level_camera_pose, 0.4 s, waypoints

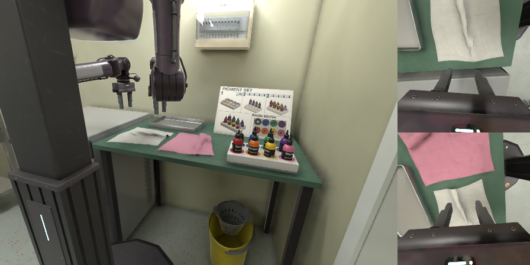R -181 186 862, 0 100 0, -42 0 -91, 49. L -386 186 960, 1 100 1, -43 1 -90, 49. Base. Camera 343, 1 32 95, 100 -4 0
R455547466500600500458500409049 L404547490501600501457501410049 B500500500

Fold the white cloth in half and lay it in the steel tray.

R451554454500600500462500407009 L403556486501600500462500408049
